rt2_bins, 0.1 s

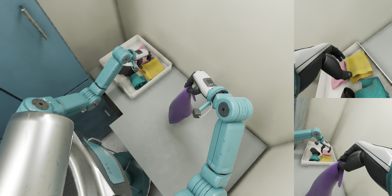R 555 -17 1170, -6 42 -90, 55 77 32, 0, tips 15 37 125, 22 48 125, 4 46 125. L 603 332 939, 13 2 -99, -98 -12 -14, 52, tips 15 -13 124, 21 -80 125, 4 -80 125. Base. Camera 258 -181 1744, 23 37 -90, 76 -64 -7

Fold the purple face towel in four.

0 126 128 129 132 123 139 255 128 128 128 128 128 128 128 128 128 128 128 128 128 128 128 118 128 128 128 128 128 128 128 128 128 128 128 128
